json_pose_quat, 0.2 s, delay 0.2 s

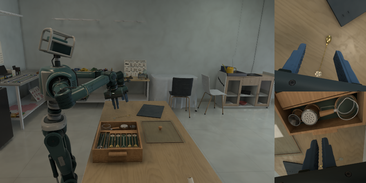R 372 -377 1161, 21 11 -97, -95 27 -17, 8. L 520 -59 1103, 26 5 -96, 22 -98 1, 55. Base. Camera 93 -1541 1577, 33 91 -25, 94 -33 2
{"right": {"position": [0.372, -0.377, 1.161], "rotation": [0.117, -0.602, 0.790, -0.020], "gripper": 0.008}, "left": {"position": [0.520, -0.059, 1.103], "rotation": [0.008, -0.985, -0.108, -0.133], "gripper": 0.055}, "base": [0.000, 0.000, 0.000]}

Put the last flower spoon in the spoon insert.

{"right": {"position": [0.372, -0.377, 1.162], "gripper": 0.009}, "left": {"position": [0.530, -0.089, 1.098], "rotation": [0.012, -0.986, -0.090, -0.138]}}
